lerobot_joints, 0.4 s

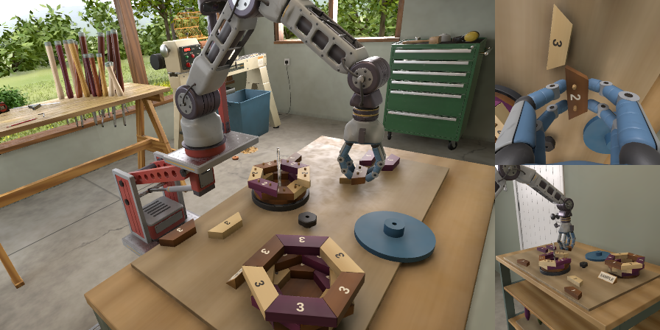R joints 0 38 89 0 54 -15, 910 -2 75, -1 0 -100, 97 26 -1, 27, tips 18 -21 146, 18 22 146, -18 21 146, -18 -22 146. Torso joints 382. Base. Camera 1175 -736 472, -61 67 -43, 76 64 -8
{"j1.pos": 0.3, "j2.pos": 38.3, "j3.pos": 88.5, "j4.pos": 0.1, "j5.pos": 53.5, "j6.pos": -15.3, "grip.pos": 21, "thumb_x.pos": 18.1, "thumb_y.pos": -21.2, "thumb_z.pos": 145.9, "index_x.pos": 18.4, "index_y.pos": 21.8, "index_z.pos": 146.0, "middle_x.pos": -18.4, "middle_y.pos": 21.4, "middle_z.pos": 145.8, "ring_x.pos": -18.4, "ring_y.pos": -21.6, "ring_z.pos": 145.5, "t1.pos": 382.1, "forward.pos": 0.0, "left.pos": 0.0, "turn_left.pos": 0.0}

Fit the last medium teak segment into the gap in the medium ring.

{"j1.pos": 5.3, "j2.pos": 34.6, "j3.pos": 91.3, "j4.pos": 0.0, "j5.pos": 54.4, "j6.pos": -62.4, "grip.pos": 10, "thumb_x.pos": 18.1, "thumb_y.pos": -10.3, "thumb_z.pos": 142.3, "index_x.pos": 18.4, "index_y.pos": 7.8, "index_z.pos": 141.0, "middle_x.pos": -18.4, "middle_y.pos": 7.4, "middle_z.pos": 140.8, "ring_x.pos": -18.4, "ring_y.pos": -7.6, "ring_z.pos": 140.5, "t1.pos": 382.1, "forward.pos": 0.0, "left.pos": 0.2, "turn_left.pos": 0.0}
